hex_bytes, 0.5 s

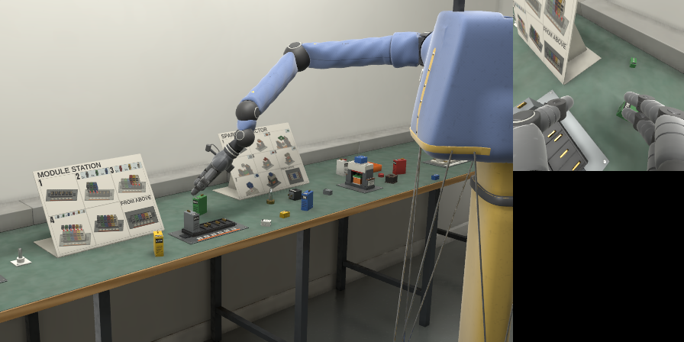R -214 718 2498, -66 75 3, 9 4 99, 85, tips 0 -55 177, 15 53 178, -15 53 178. Base. Camera 853, 0 25 97, 100 -1 0

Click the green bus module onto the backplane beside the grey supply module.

80CB1885450B8FEADA6F6800800800800800800800800800800800800
